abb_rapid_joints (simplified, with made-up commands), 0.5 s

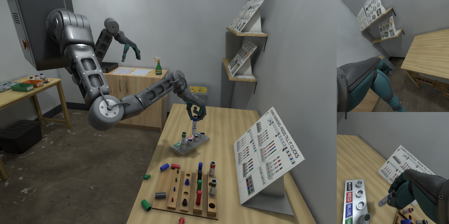R joints -10 41 5 112 12 -78 54, 465 -484 225, 0 -2 -100, 73 -69 1, 13, tips 14 32 124, 24 59 125, 6 62 125, -11 43 55. L joints 20 -7 -27 128 -16 -115 18, 455 70 421, 0 0 -100, -100 0 0, 96, tips 15 12 123, 21 -106 124, 4 -106 125, -13 -107 122. Torso joints 569. Camera -189 -1026 669, 59 67 -44, 76 -65 2
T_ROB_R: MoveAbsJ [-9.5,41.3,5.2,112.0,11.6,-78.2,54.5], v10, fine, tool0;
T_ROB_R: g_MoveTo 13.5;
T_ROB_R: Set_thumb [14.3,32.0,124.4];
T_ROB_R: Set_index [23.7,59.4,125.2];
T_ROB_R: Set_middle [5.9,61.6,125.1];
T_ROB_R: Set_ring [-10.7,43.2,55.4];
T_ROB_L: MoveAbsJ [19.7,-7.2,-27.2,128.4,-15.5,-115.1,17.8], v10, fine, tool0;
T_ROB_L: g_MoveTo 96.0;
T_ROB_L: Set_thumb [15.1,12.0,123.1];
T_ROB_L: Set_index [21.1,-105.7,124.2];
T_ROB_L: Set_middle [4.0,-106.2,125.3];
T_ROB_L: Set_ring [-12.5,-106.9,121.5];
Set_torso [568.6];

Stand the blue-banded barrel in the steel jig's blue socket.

T_ROB_R: MoveAbsJ [-3.5,37.4,-5.7,103.4,7.0,-69.8,53.5], v200, fine, tool0;
T_ROB_R: g_MoveTo 0.2;
T_ROB_R: Set_thumb [15.3,49.0,119.2];
T_ROB_R: Set_index [22.1,51.0,122.4];
T_ROB_R: Set_middle [5.5,53.0,122.3];
T_ROB_R: Set_ring [-10.6,43.2,55.2];
T_ROB_L: MoveAbsJ [19.8,-7.2,-27.1,128.4,-15.5,-115.1,17.8], v10, fine, tool0;
